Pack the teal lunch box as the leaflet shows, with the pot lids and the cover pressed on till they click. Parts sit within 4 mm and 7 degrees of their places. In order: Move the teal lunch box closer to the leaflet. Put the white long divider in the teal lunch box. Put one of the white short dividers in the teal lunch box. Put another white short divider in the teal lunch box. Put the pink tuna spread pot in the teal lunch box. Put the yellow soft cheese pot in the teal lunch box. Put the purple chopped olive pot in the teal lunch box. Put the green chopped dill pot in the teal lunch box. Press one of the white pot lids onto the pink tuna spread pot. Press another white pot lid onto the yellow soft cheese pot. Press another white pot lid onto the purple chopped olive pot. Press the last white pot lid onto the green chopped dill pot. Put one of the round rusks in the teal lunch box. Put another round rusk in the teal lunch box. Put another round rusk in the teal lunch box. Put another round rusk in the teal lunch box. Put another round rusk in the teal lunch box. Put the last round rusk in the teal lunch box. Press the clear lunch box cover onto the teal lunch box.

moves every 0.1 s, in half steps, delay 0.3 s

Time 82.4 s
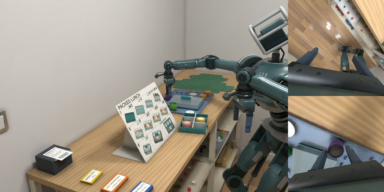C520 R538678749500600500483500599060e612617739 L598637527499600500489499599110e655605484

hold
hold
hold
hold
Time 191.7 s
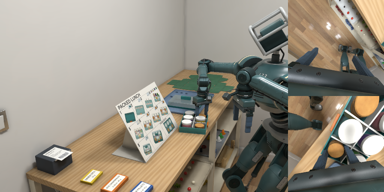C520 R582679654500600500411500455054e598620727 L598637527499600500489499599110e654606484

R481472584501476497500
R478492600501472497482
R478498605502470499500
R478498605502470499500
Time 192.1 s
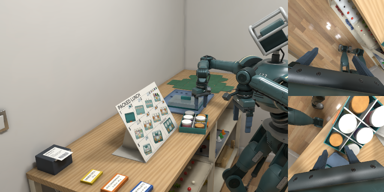C520 R580667660500600500414500449054e603615732 L598637527499600501489499599110e654606484

R478498605502470499500
R478498605502470499500
R476496605500470500500
R477496603500470500500
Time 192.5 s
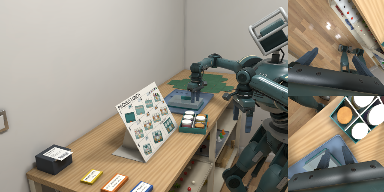C520 R576666679500600500425500434038e618615743 L598637527499600501489499599110e654606484

R477496603502470499500
R482498593502472499500
R485498572502478499500
R490500547502486499500
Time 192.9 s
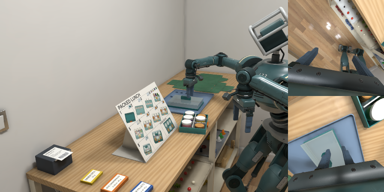C520 R571665701500600499441499419036e631615748 L598637527499600501489499599110e654606484

hold
R499500503
hold
hold
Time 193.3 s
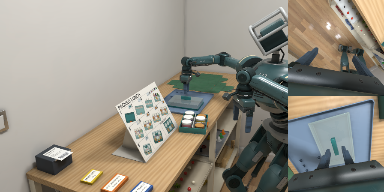C520 R567665720500600500458500409036e635615749 L598637527499600500489499599110e654606484

R498514501
R499530503
R499540503
R499542503
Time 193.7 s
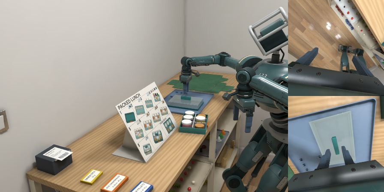C520 R567665720500600500458500409036e635615749 L598637527499600500489499599110e654606484

R500536500
R502526499
R500514500
hold
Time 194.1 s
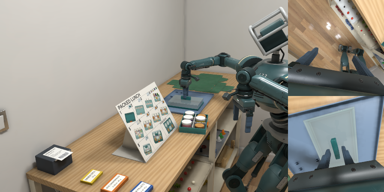C520 R566673721500600500458500409036e635616749 L598637527499600500489499599110e654606484

hold
R500500500500500500464
hold
hold
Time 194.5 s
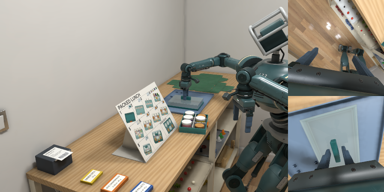C520 R566676721500600500458500409036e635616749 L598637527499600500489499599110e654606484

hold
hold
hold
hold
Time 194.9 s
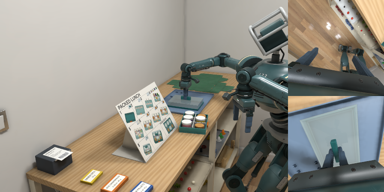C520 R566676721500600500458500409016e635616749 L598637527499600500489499599110e654606484

hold
R500486500
R500466500
R499436498
R500414496
R500424483500508500500
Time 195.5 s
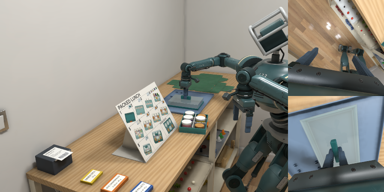C520 R566674721500600500458500409015e635616749 L598637527499600500489500599110e654606484

R500448466500518500500
R501476446500526500500e474490493 Le501500502
R500492434500532500500
R500496427500536500500
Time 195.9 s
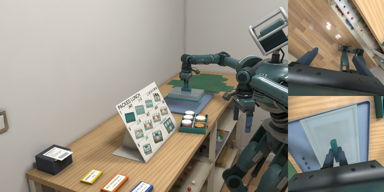C520 R567659718500600500454500411015e634615749 L598637527499600500489499599110e654606484

R502500426499538498500
R502500426499538498500
R500500427500536500500
R501498425500536500500
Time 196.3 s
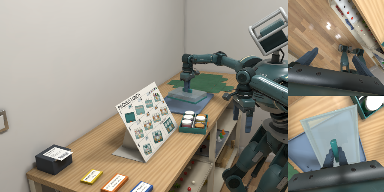C520 R567657704501600501434501425015e628613747 L598637527499600500489499599110e654606484

R501498425498536501500
R500500427498536501500
R500500427497536499500
R502500426499538498500
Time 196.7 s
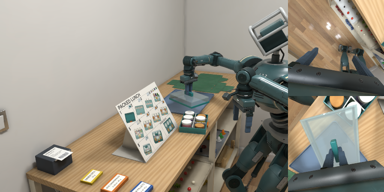C520 R567657688502600501416502446015e618613742 L598637527499600500489500599110e654606484

R502498426500538500500e455488466
R502498426498536501500
R501498425497536499500
R501500425497538499500
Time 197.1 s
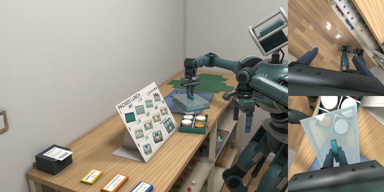C520 R568658673504600500404503471015e608613736 L598637527499600500489500599110e654606484

R499500425498538501500
R502498426498536501500
R503500428497534499500
R500508438497530499500
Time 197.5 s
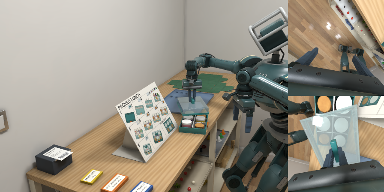C520 R568657657504600498400504498015e598611727 L598637527499600500489500599110e654606484

R499516453500524500500
R501512474500514500500
hold
hold
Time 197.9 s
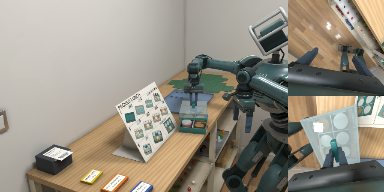C520 R568659643504600496403505522015e590611716 L598637527499600500489500599110e654606484

hold
R500514500
R498530501501500497500e500506500
R499534503
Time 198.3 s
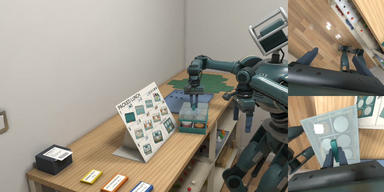C520 R568660641504600496404505526015e588611714 L598637527499600500489500599110e654606484

R500526500
R502518499
R502512499
R502506495
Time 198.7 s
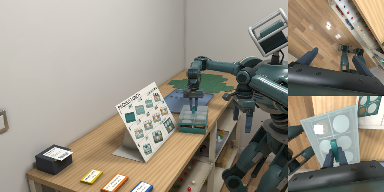C520 R568665641505600497404506526015e588613714 L598637527499600501489499599110e654607484

R503504492
R504504494
R503504497503500503500
R501506497
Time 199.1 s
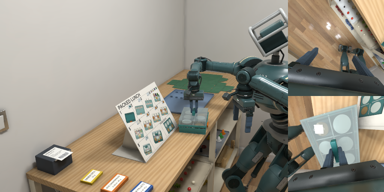C520 R568668640505600497404506526015e588614714 L598637527499600500489499599110e654607484

R501506497503500503500
R500506500
R500506500
R500512500
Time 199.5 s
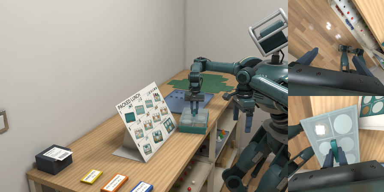C520 R569669640503600499404503527015e587614712 L598637527499600500489499599110e654607484

R500520500
R500528500
R500534500
R500534500
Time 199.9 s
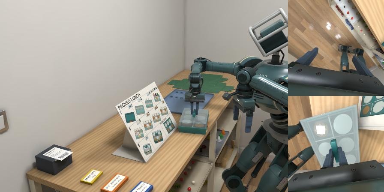C520 R569670640502600500404502526015e587615712 L598636528499600500489499599110e654607484

R500532500
R500518500
R500504500
R500500500
hold
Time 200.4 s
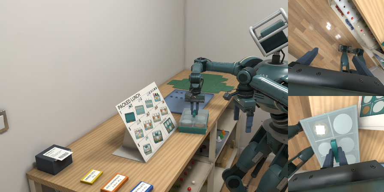C520 R569671640502600500404502527015e587615712 L598637527499600500489499599110e654607484

hold
hold
R499502498499500498521
hold
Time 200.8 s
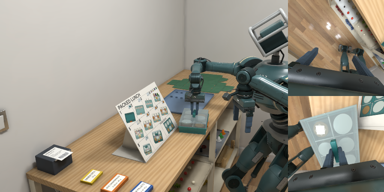C520 R569671640502600500404502527015e587615712 L598637527499600500489499599110e654607484

hold
hold
hold
hold
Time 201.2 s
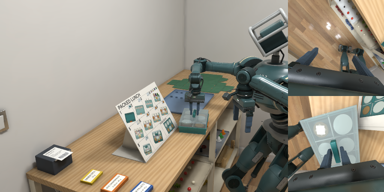C520 R569671640502600499404502527030e587615712 L598636527499600500489499599110e654607484

R501496502
R501478502
R502454499501500502500
R510430492501500504500
R524416484501500504500
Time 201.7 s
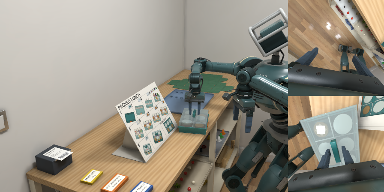C520 R569670640503600499404503527036e587615712 L598637527499600500489499599110e654607484

R541418478
R553426471
R550444473
R535460480
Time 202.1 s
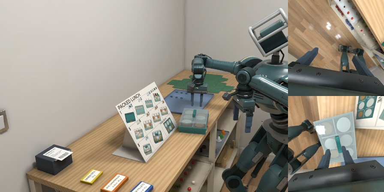C520 R572654638500600500404500527036e587609711 L598637527499600500489499599110e654607484

R520478490
hold
hold
hold
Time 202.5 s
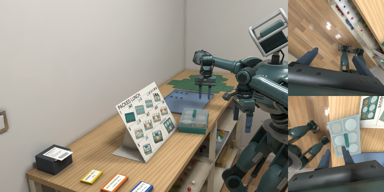C520 R581644633500600501404500527036e586602707 L598637527499600500489499599110e654607484

hold
hold
hold
hold
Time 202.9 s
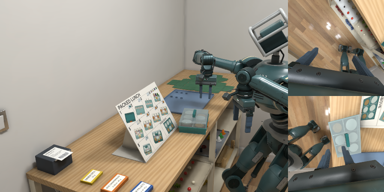C520 R582643633500600501404500526036e586601706 L598637527499600500489499599110e654607484

hold
hold
hold
hold
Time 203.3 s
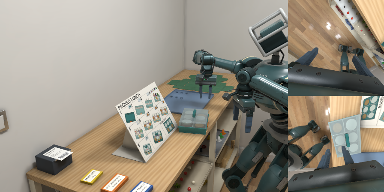C520 R582643633500600500404500527036e586601706 L598637527499600500489499599110e654607484

done
